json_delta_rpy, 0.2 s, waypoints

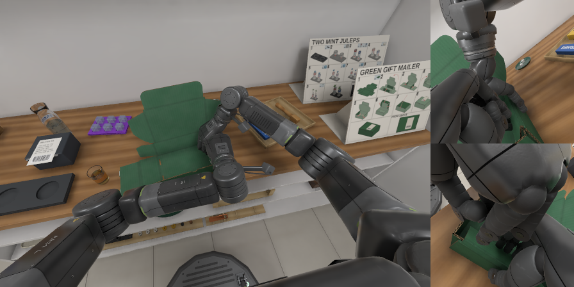R 496 -102 849, 4 -15 -99, -16 97 -15, 30, tips 15 24 125, 21 68 125, 4 70 125, -12 66 122, -28 63 109. L 443 -116 902, 47 -2 -88, -88 5 -47, 0, tips 21 -44 80, 18 -48 125, 6 -44 75, -10 -40 66, -22 -39 60. Base. Head -12 48. Camera 84 -17 1384, 63 -14 -77, -21 -98 1

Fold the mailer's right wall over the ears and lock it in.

{"right": {"position": {"x": 0.4, "y": -5.2, "z": -10.1}, "rotation": {"roll": -1.2, "pitch": 0.4, "yaw": -0.4}, "grip": 0.16, "thumb": {"thumb_x": 1.1, "thumb_y": 10.8, "thumb_z": -2.5}, "index": {"index_x": -0.3, "index_y": -6.1, "index_z": -1.2}, "middle": {"middle_x": 0.1, "middle_y": -4.9, "middle_z": -0.3}, "ring": {"ring_x": 0.0, "ring_y": -0.9, "ring_z": -0.8}, "little": {"little_x": 0.1, "little_y": 0.0, "little_z": 0.0}}, "left": {"position": {"x": 0.7, "y": 0.0, "z": -0.2}, "rotation": {"roll": -0.1, "pitch": 0.0, "yaw": -0.2}, "thumb": {"thumb_x": 0.1, "thumb_y": 0.6, "thumb_z": 0.7}, "index": {"index_x": -0.4, "index_y": -0.3, "index_z": -0.3}, "middle": {"middle_x": 0.0, "middle_y": 0.0, "middle_z": -0.1}, "ring": {"ring_x": 0.0, "ring_y": 0.0, "ring_z": -0.1}, "little": {"little_x": 0.3, "little_y": 0.3, "little_z": -0.2}}, "base": {"forward": 0.1, "left": 0.0, "turn_left": 0.0}}
